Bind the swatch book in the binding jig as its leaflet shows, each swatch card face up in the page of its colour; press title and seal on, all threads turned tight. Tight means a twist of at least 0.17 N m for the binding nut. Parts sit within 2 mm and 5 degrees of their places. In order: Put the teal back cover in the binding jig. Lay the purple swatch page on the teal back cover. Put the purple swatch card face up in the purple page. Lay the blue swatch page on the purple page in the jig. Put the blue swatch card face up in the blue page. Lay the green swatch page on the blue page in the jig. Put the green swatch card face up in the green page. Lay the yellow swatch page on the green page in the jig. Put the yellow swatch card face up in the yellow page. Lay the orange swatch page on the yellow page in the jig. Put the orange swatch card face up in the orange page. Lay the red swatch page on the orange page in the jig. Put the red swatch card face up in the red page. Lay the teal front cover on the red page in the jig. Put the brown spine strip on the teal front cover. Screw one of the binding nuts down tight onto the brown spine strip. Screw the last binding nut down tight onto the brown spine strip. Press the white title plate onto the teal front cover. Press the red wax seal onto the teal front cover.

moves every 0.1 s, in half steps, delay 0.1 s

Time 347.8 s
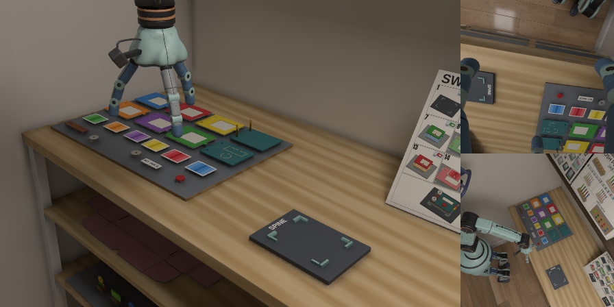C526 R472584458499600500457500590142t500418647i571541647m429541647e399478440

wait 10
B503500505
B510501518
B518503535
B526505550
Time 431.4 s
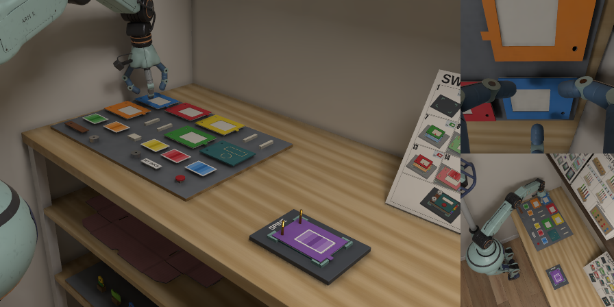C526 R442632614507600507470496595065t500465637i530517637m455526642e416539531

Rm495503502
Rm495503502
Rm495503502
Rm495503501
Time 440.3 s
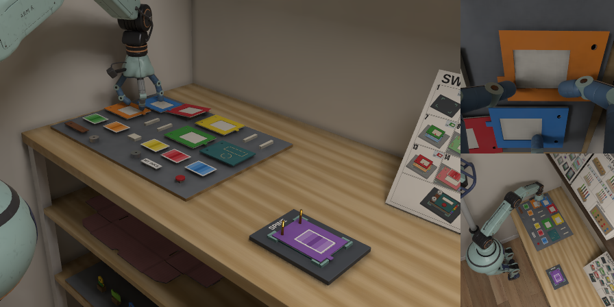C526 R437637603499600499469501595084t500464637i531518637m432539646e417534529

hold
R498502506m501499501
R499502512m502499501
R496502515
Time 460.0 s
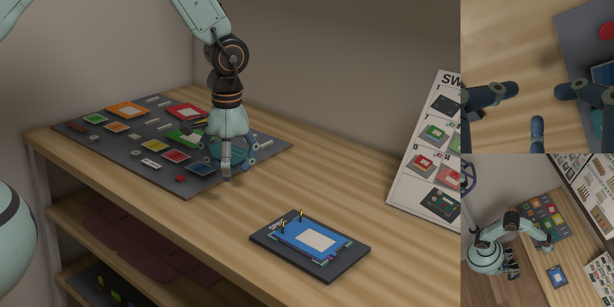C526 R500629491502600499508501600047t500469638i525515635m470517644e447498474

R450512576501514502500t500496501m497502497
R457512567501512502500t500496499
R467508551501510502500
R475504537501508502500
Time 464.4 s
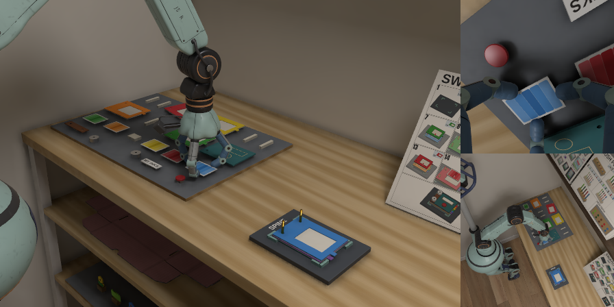C526 R486641513500600499522501598049t500467635i527516634m472516635e446505488

R500496500
R500494500t500502499i498500498m502498498
R500490500t500502498i498499498m504499497
R500488500i498499498
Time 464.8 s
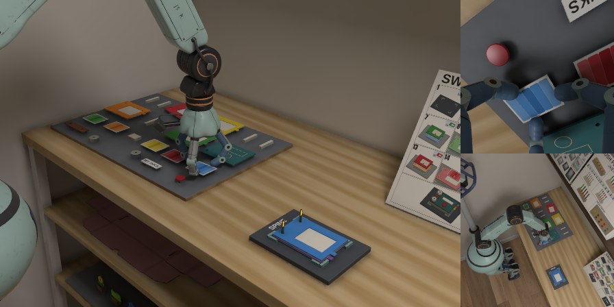C526 R486640513500600499522501598045t500468634i525515633m473514634e445504488

R500488500t500503498i498498499
R500490500m502498498
R500492500
Rt500499501i503502501m498501501
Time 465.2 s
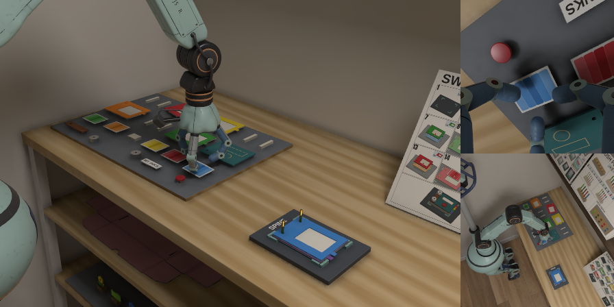C526 R486637513500600499522501598040t500471632i523513632m476514632e444503487

Ri503502501
hold
hold
R498486499t500499500i502501500m499501500
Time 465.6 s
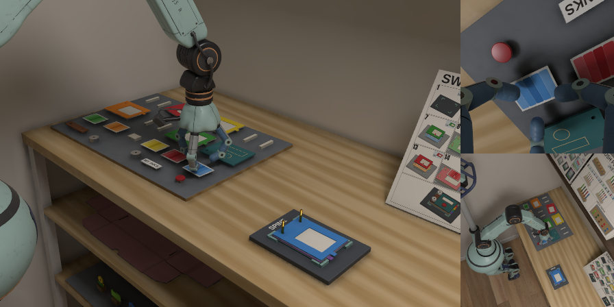C526 R486637513500600499522501598044t500470633i526515632m474515633e444503487

R496472499500502500500t500495504i505503505m495503505
R492476498500506500500i505503505
R490490497500510500500t500496503m496502504
R494498498
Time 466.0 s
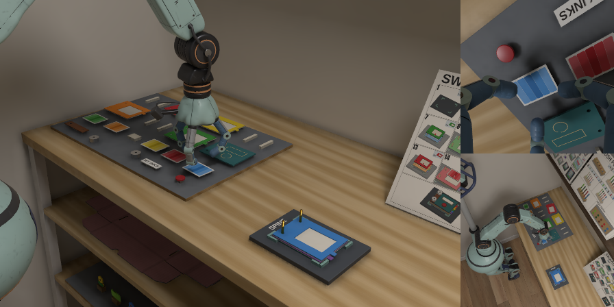C526 R484633512500600499525501597054t500466636i531518637m470518637e442500485

R498500499
hold
hold
hold
R501516498
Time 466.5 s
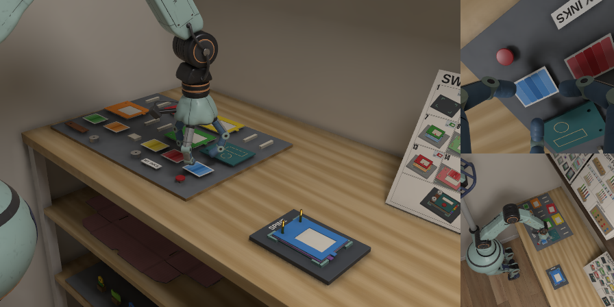C526 R484632512500600499527501596055t500465637i531518637m469518638e441499485

R501530498498500499500
R500532500
R500528500
R500520500
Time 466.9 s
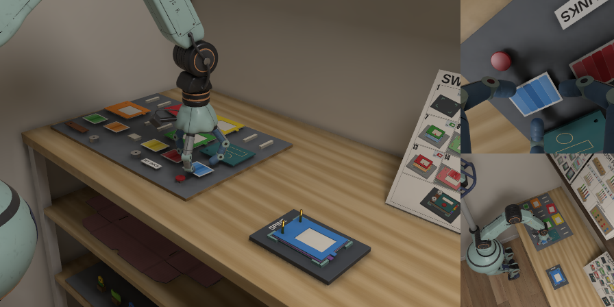C526 R484638512500600498527502596055t500465637i531518637m469518638e444502487

R498512499
hold
hold
hold
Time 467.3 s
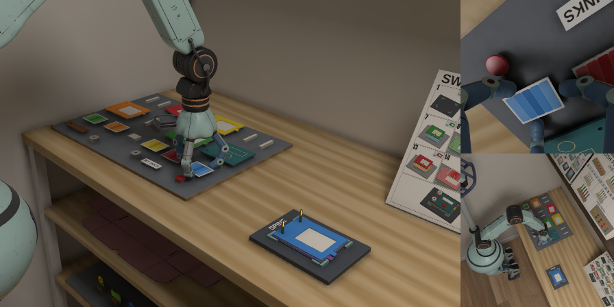C526 R484640512500600499527501596055t500465637i531518637m469518638e445504488

R501498498502500501500
R502498499503500503500
hold
hold
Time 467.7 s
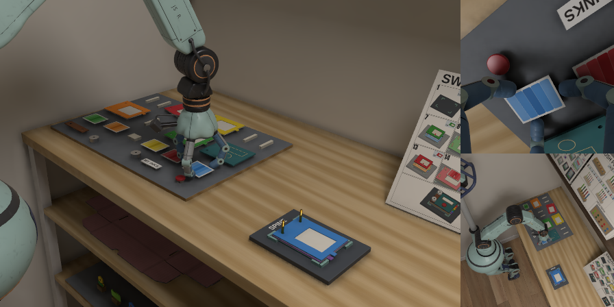C526 R484640512499600500527500596055t500465637i531518637m469518638e445504487

hold
hold
hold
R501490502
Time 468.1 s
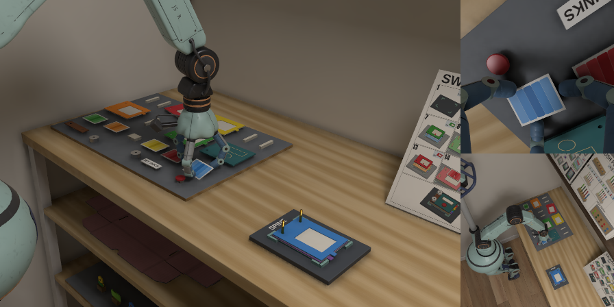C526 R484640512499600500527500596055t500465637i531518637m469518638e445504487

R501480502
R501472502
R500470500
R500478500
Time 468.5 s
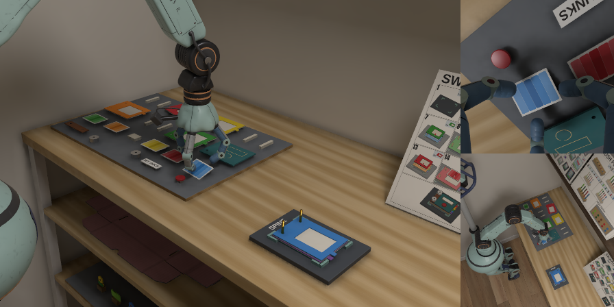C526 R484635512499600500527500596055t500465637i531518637m469518638e444502486

hold
hold
hold
Rm494503504
Rm490506503
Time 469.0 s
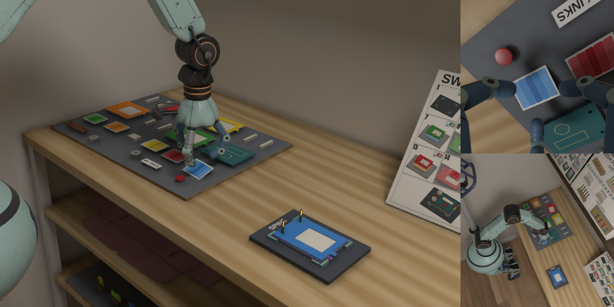C526 R484634512499600500527500596055t500465637i531518637m469518638e442500485

Rm490506503
Rm490506503
hold
Rm494503502
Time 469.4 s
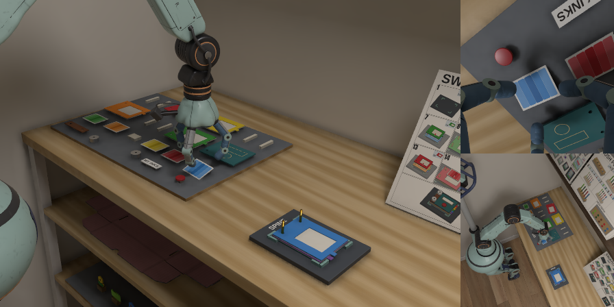C526 R484634512499600500527500596064t500465637i531518637m458525642e442500485

Rm494503502
Rm494503502
Rm494503502
Rm494503502
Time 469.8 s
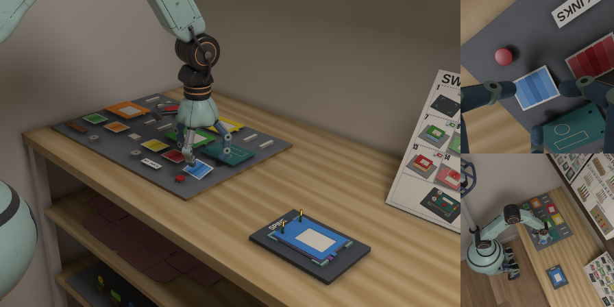C526 R484634512499600500527500596070t500465637i531518637m451528645e442500485

Rm494504501
Rm494504501
Rm494504501
R495492496500498500500m494503500
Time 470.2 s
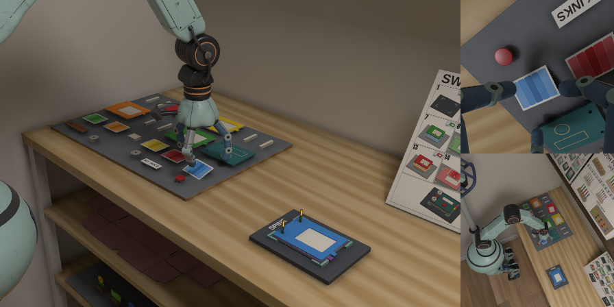C526 R484634512499600500527500596075t500465637i531518637m443533646e442500485

R490484491500492500500m496502500
R481486480500484500500
R472496472500478500500
R466500466500474500500
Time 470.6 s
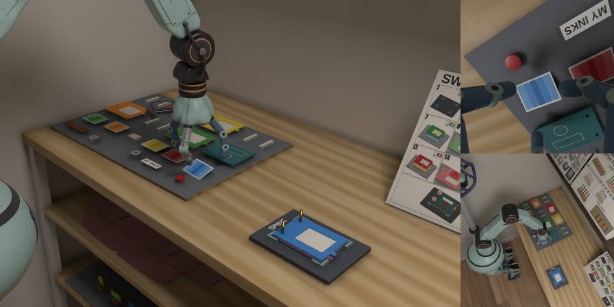C526 R481631509499600500519500598079t500465637i531518637m439535647e440497484

R460500462498472499500
R459498460498468499500
R459500460498468499500
R464500465498472499500
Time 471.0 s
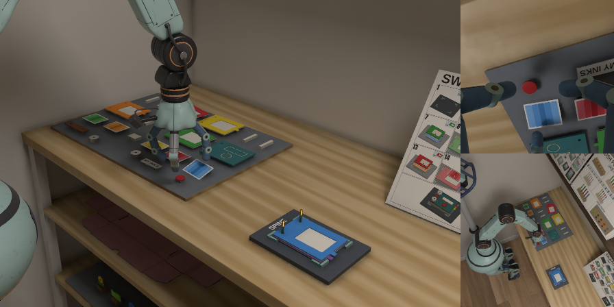C526 R473631501499600500496500600079t500465637i531518637m439535647e437493480

R467500470498476499500
R473500476500482500500
R484500483500488500500
R492500492
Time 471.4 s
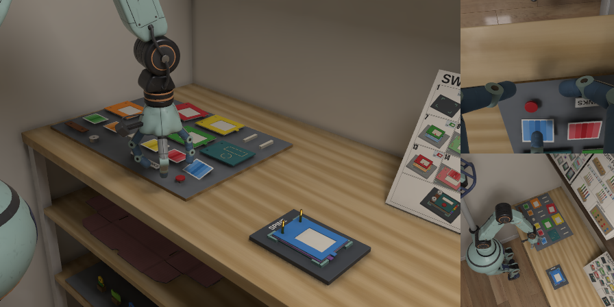C526 R466631495500600499480501598079t500465637i531518637m439535647e434490478

R497500497498498501500
R500500500
R502500501500500500500
R500500500
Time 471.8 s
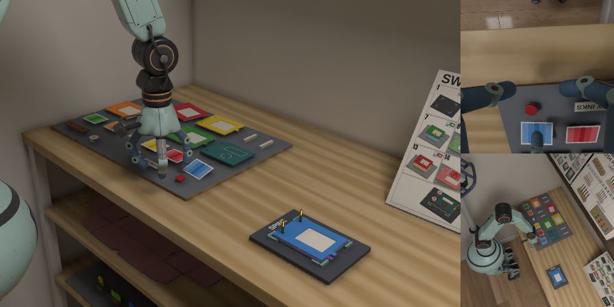C526 R465631494500600498478501597079t500465637i531518637m439535647e433490477

hold
hold
hold
R500516500
R502530501
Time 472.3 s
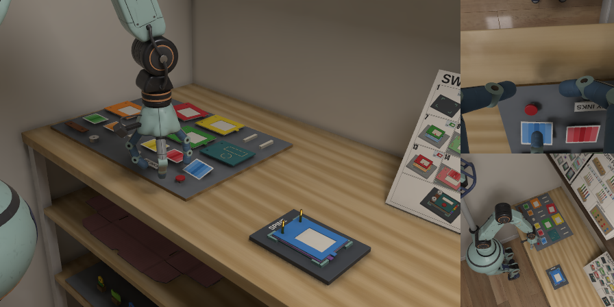C526 R465631494500600499478501597079t500465637i531518637m439535647e433490477

R502530501
R500526500
R498518499
R500510500
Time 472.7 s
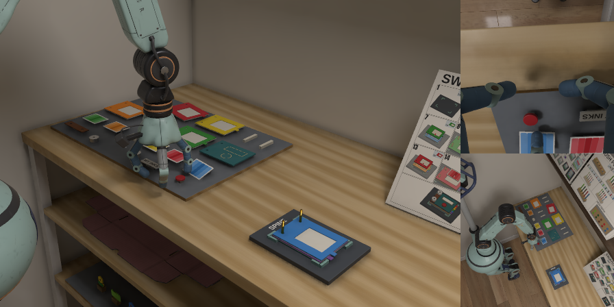C526 R466637494500600499478501598079t500465637i531518637m439535647e438494480

R500504500
hold
R500500500502500501500
hold
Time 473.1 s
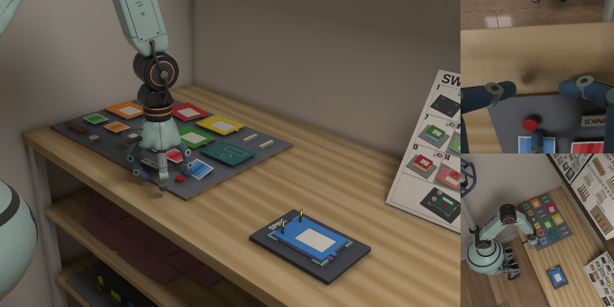C526 R466639494500600499478501598079t500465637i531518637m439535647e438495481

hold
hold
R500502500
R501502502
R503502503
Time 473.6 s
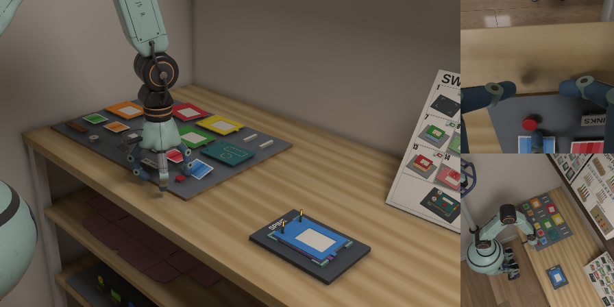C526 R466639494500600499478500598079t500465637i531518637m439535647e439495480

R505500504
R505500505
R505500505
R505500505
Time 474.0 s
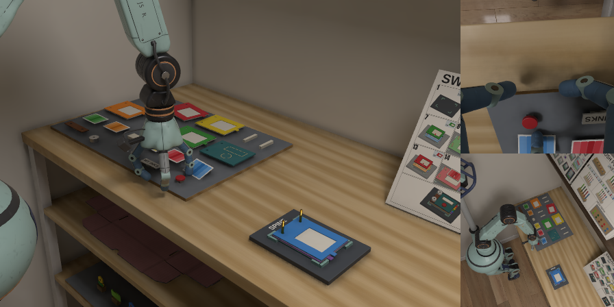C526 R466639495499600499478500598079t500465637i531518637m439535647e439495481

R503500503
R502500501
hold
hold
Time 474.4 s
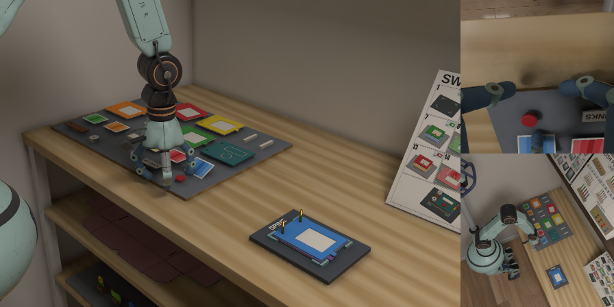C526 R467639496500600499478500598079t500465637i531518637m439535647e439495481

R498500499
R497500497
R495500496
R497500497
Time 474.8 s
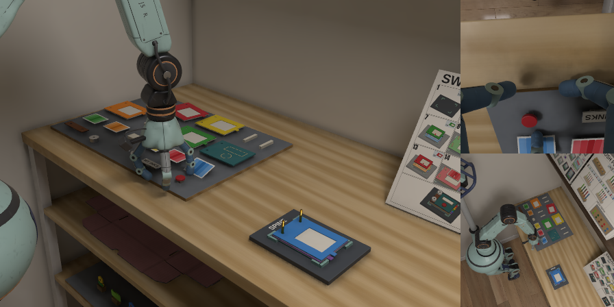C526 R467639495499600499478500598079t500465637i531518637m439535647e439495481

R497500497
R497500495
hold
hold
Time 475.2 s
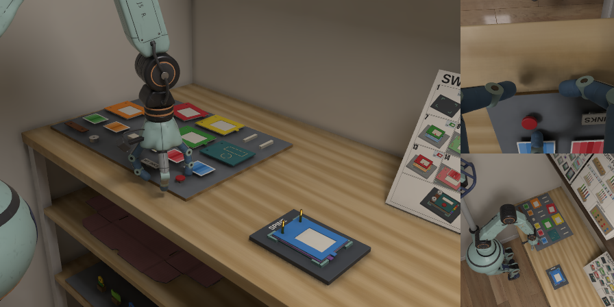C526 R466639494500600500478500597079t500465637i531518637m439535647e439495481

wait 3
R501498502
R505498505
R507498506
R505500505
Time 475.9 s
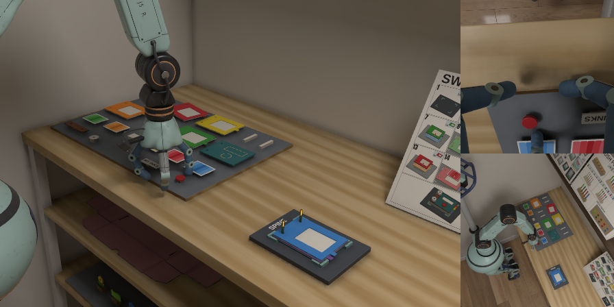C526 R466639495499600499478500598079t500465637i531518637m439535647e439495481

R505500504
R505500504
hold
R498498499
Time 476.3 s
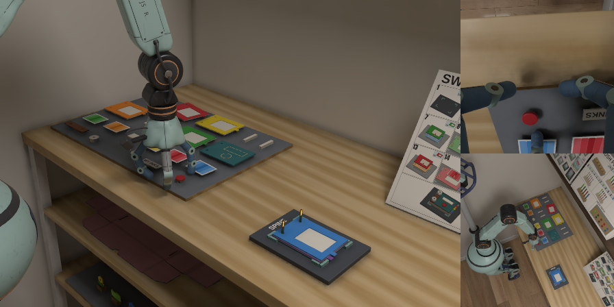C526 R468639496500600499478500598079t500465637i531518637m439535647e439495481

R495486496
R492472492
R493464494
R497464497
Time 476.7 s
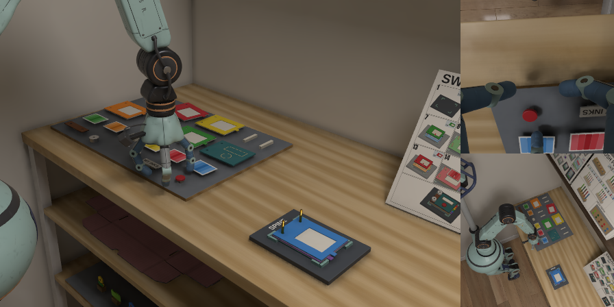C526 R467635495500600499478500598079t500465637i531518637m439535647e437493479

R500476500
hold
R500500500
hold
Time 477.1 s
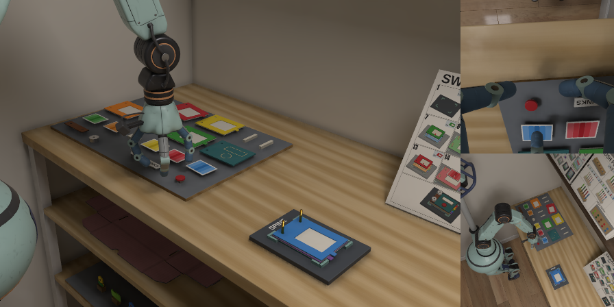C526 R466630495500600500478500598079t500465637i531518637m439535647e433489477

hold
R507500506500494500500t500498502i501501502m505497500
R515500514500488500500m510494500
R525500521500482500500t500498502m510494500
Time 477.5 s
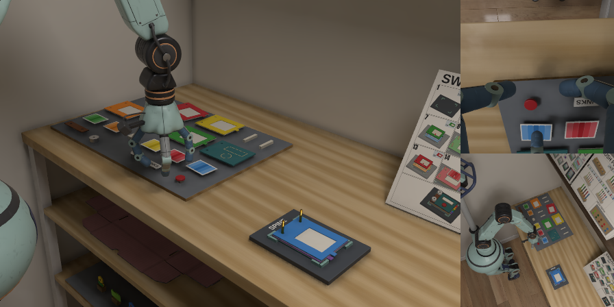C526 R467630496499600499475500597079t500464638i532519638m441534647e433490477

R532500527498476499500m510494500
R539500533498472499500m511494500
R542500536500468500500m511494500
R544500537500468500500t500498503m511494500
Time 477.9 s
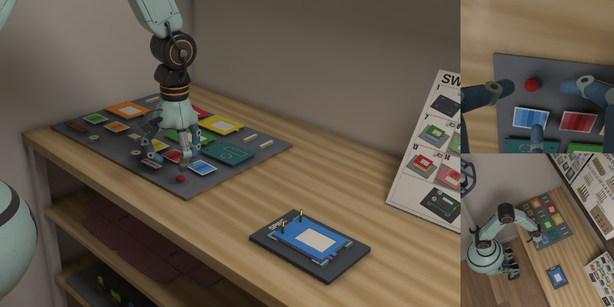C526 R475630502500600499457501590070t500462639i532519639m453527647e436492480

R544500537500468500500m511494495
R541500534501470498500t500500502i499499500m505498498
R533504530501474498500t500508497i492495497m507496499
R525510521500482500500t500502498i501500500m502499497
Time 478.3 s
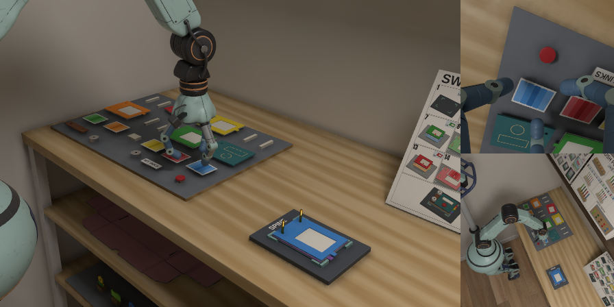C526 R484630510500600498437501578062t500461642i532519639m464521644e440497483

R517514515500488500500t500504499i495497498m507495498
R509512506t500507498i490494496m514492494
Rt500498500i503502501m500500497
R500500500t500499500i500500501m501500499
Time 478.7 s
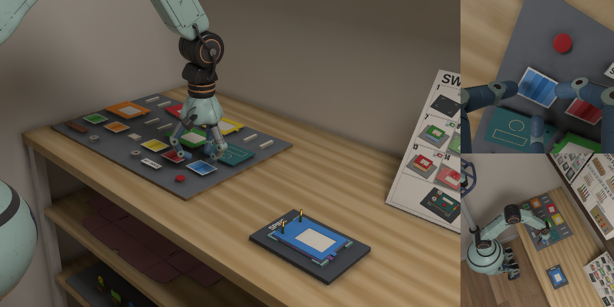C526 R487633513500600498431501572044t500469639i524514636m474515641e443501485

Rt500493501i509505503m493504500
hold
Rm496502499
Rm498501499
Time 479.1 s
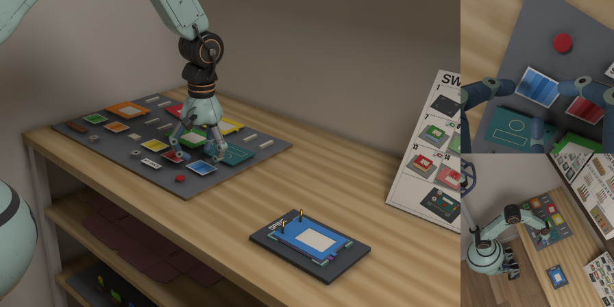C526 R487633513500600498431501573057t500463640i531518639m469518640e443501485

Rt500500499
R500502500
R500514500502500501500
R500528500
R498532499
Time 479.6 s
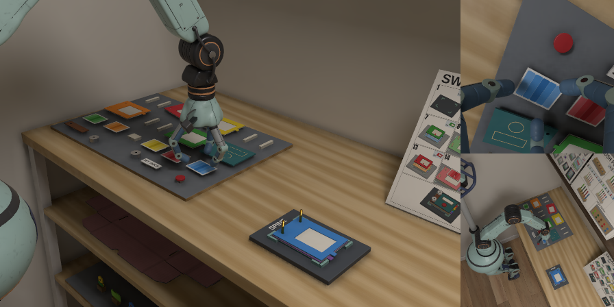C526 R487635513500600499431500573059t500463639i532519639m468519639e443501486

R500526500
R498518499
R500512500
hold
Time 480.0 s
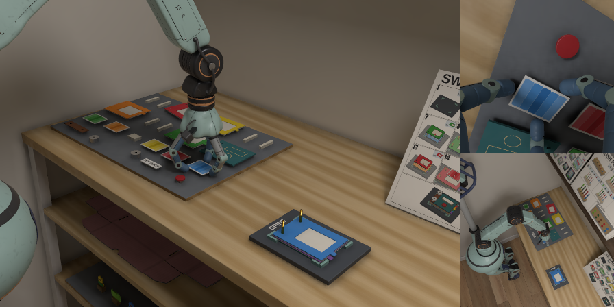C526 R487640513500600499431500573059t500463639i532519639m468519639e446505487

hold
hold
Rt500502499i496498494m504498494
R500502500t500505494
Ri496498494m504498494
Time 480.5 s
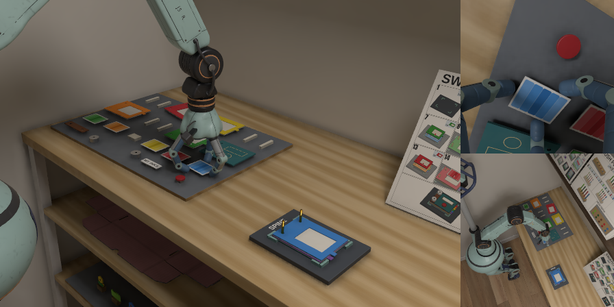C526 R487640513500600499431500573055t500463638i530517637m470518636e446505488

Ri496498498m504498498
Ri497498499
Rt500501500i500500499m501500500
Rt500502500i500501500
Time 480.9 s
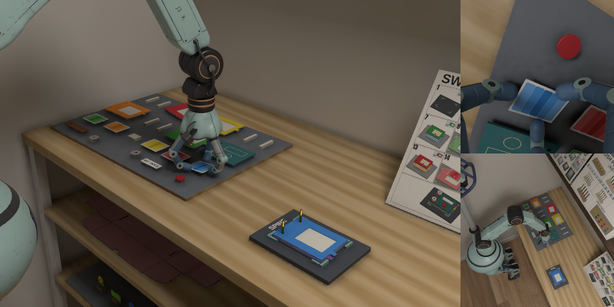C526 R487641513500600499431500573049t500467633i528516633m472516633e446505488

Rt500500502i498499499m502499499
Rt500501502i495497499m504497498
hold
Rt500503499i495497498m505497498
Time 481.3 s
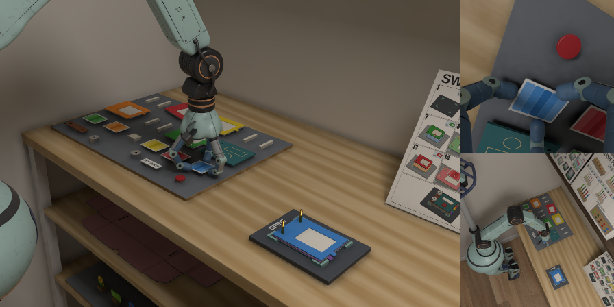C526 R487641513500600499431500573048t500467635i528515633m473515633e446505488

Ri495498498m505498498
Rt500504497
Rt500503498
hold
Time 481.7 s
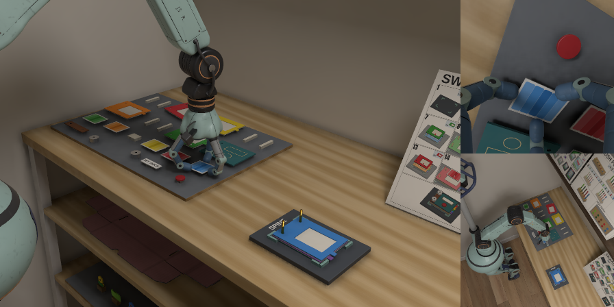C526 R487641513500600499431500573047t500468634i527515633m472515633e446505488

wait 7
Rt500503498m506499498
R500498500
hold
Rt500503499
